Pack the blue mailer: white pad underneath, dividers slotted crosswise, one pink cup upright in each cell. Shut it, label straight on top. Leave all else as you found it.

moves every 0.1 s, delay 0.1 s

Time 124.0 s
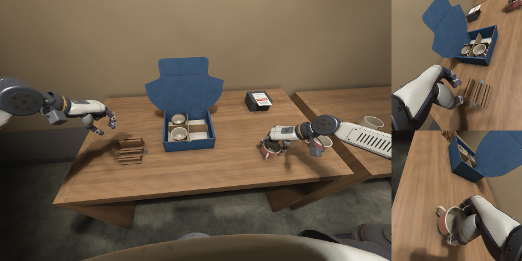C549 R584637342504600508410500544048t515503624i515588625m506544571r490540563l479539557e637560261 L417597335500600500444500417026t515474625i524433625m506433626r490460566l478461560e359557246

R499470501t501516500m500500497r500500497l500500498
R498452500m500500497r500500497l500500498
R488446503500501499500
R471450507500502499500m500500497r500501497l500501498
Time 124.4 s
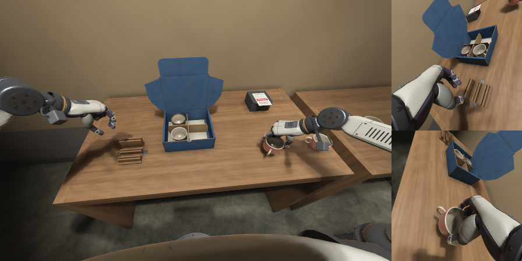C549 R583623342504600508410500544048t515503624i515588626m506544567r490540560l479540554e637556259 L417597335500600500444500417026t515474625i524433625m506433626r490460566l478461560e359557246

R453466512499503498500
R442483516499504498500m500500497l500501498e487519541
R436495518500504498500m500501498r500501499l500501499
R433498518500504498500
